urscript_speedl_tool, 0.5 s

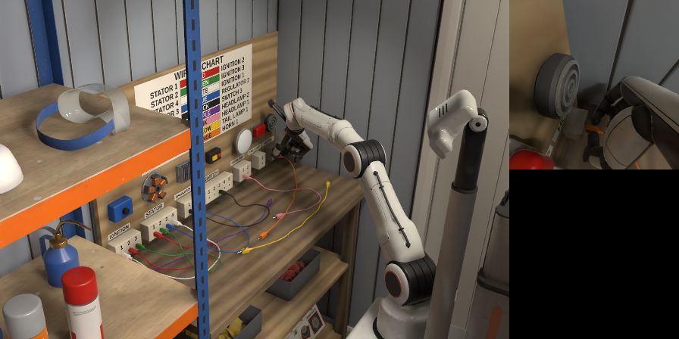R 101 963 2038, -47 87 14, 61 21 76, 4, tips 22 48 155, 27 82 158, 9 64 89, -14 61 79, -31 60 72. Base. Camera 1011, 0 45 89, 100 -1 0

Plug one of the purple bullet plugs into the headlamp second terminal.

speedl(in_tool([0.000, 0.000, 0.000, 0.00, 0.00, 0.00]), a=5)
rq_move(239)
set_thumb([0.002, 0.003, 0.000])
set_index([-0.001, 0.005, -0.001])
set_middle([0.000, -0.002, 0.026])
set_ring([0.001, -0.004, 0.014])
set_little([0.000, -0.004, 0.013])
set_base([0.000, 0.000, 0.000])
